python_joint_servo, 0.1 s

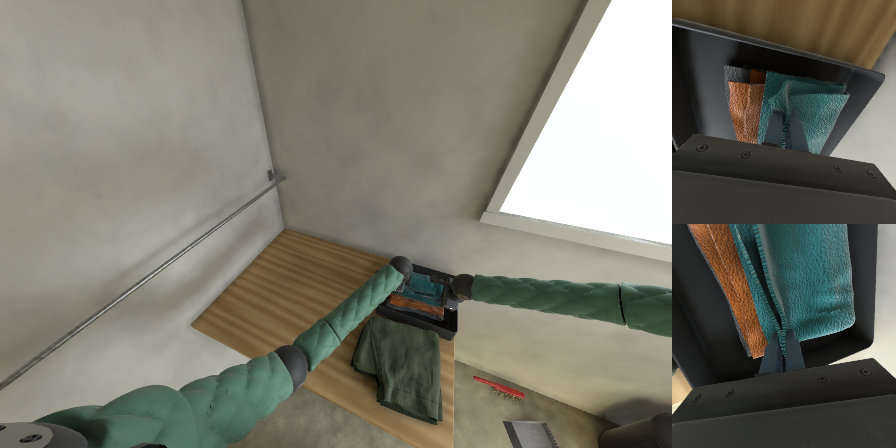R joints 74 52 -116 96 49 -39 -8, 769 -345 865, 37 8 -92, 91 -23 35, 7. L joints 29 -4 -42 74 11 -78 117, 813 -178 865, 32 -15 -93, 91 -23 35, 6. Torso joints 932. Base. Head 9 37. Camera 151 6 1704, 78 12 -61, 15 -99 -1
right.servo_j([1.293, 0.910, -2.018, 1.683, 0.855, -0.674, -0.147])
right.gripper.move(0.007)
left.servo_j([0.511, -0.064, -0.730, 1.299, 0.187, -1.364, 2.039])
left.gripper.move(0.006)
torso.move(0.932)
base.move(0.000, 0.000, 0.000)
head.move(0.150, 0.650)

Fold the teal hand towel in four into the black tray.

right.servo_j([1.301, 0.908, -2.033, 1.683, 0.862, -0.669, -0.144])
right.gripper.move(0.008)
left.servo_j([0.510, -0.064, -0.731, 1.299, 0.191, -1.372, 2.036])
left.gripper.move(0.004)
